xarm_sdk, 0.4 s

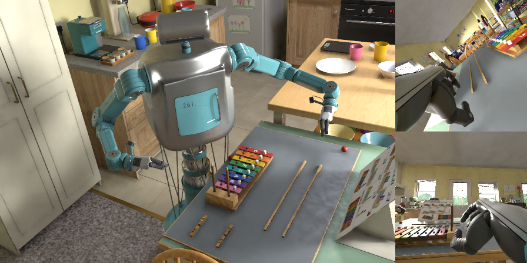R 287 -211 139, 19 86 -48, 82 13 56, 11, tips 17 28 107, 18 65 108, 6 43 73. L 360 489 96, 28 -24 -93, -71 60 -36, 24, tips 16 -20 106, 17 -74 108, 7 -44 74. Base. Camera 1517 -466 1098, -80 26 -54, 37 93 -9
right.set_servo_cartesian([286.8, -210.8, 139.2, 130.8, -42.4, 137.2])
right.set_gripper_position(99)
right.move_thumb(17.3, 28.0, 106.6)
right.move_index(18.0, 65.3, 107.9)
right.move_middle(5.8, 43.2, 73.4)
left.set_servo_cartesian([359.6, 488.9, 95.5, -158.6, -0.2, -130.4])
left.set_gripper_position(210)
left.move_thumb(16.4, -20.0, 106.2)
left.move_index(16.8, -73.7, 107.6)
left.move_middle(6.5, -43.8, 74.0)
base.move(0.0, 0.0, 0.0)

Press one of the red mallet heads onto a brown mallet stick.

right.set_servo_cartesian([203.7, -282.2, 165.6, 130.0, -15.0, 132.8])
right.move_thumb(17.3, 27.3, 106.9)
right.move_index(18.3, 65.8, 107.9)
right.move_middle(6.0, 43.2, 74.1)
left.set_servo_cartesian([397.9, 565.4, 67.7, -176.4, 0.2, -129.8])
left.set_gripper_position(207)
left.move_middle(6.5, -43.7, 73.5)
base.move(0.0, 0.1, 0.0)
